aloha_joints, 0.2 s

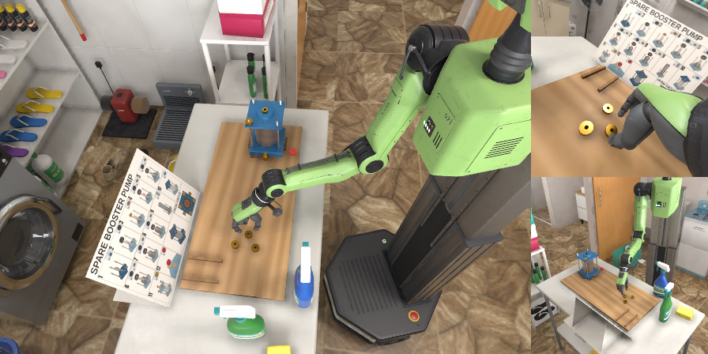R joints 13 -5 75 -51 7, 566 -92 71, 1 16 -99, 100 -7 0, 24, tips 15 20 124, 15 74 125, 6 44 75, -10 40 66. Torso joints 909. Base. Camera 531 427 1169, -5 -54 -84, -98 19 -7
[0.234, -0.090, 1.307, -0.888, 0.114, 0.25, 0.015, 0.020, 0.124, 0.015, 0.074, 0.125, 0.006, 0.044, 0.075, -0.010, 0.040, 0.066, 0.909, 0.000, 0.000, 0.000]

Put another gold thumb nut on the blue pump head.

[0.243, -0.086, 1.249, -0.838, 0.116, 0.25, 0.015, 0.020, 0.124, 0.016, 0.073, 0.125, 0.006, 0.044, 0.075, -0.010, 0.040, 0.066, 0.909, 0.000, 0.000, 0.000]
